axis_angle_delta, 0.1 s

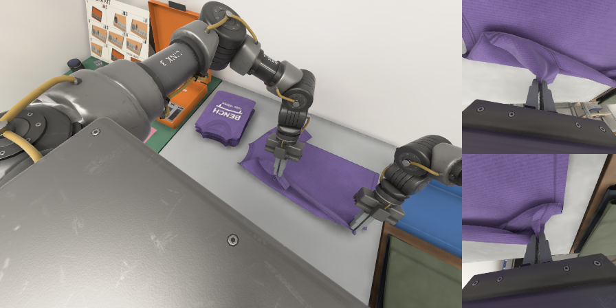R 445 -194 52, -52 1 -85, 12 -99 -9, 4. L 447 91 87, -40 -21 -89, 8 -98 19, 5. Base. Camera 105 40 709, 42 31 -86, 59 -81 0

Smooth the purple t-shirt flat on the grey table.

right position: -1.1 0.0 0.2; rotation: 0.02 -1.00 -0.08 6.1; gripper: 0.2
left position: -2.2 -0.3 0.3; rotation: 0.41 -0.41 0.82 6.1; gripper: 0.7
base: 0.0 0.0 0.0
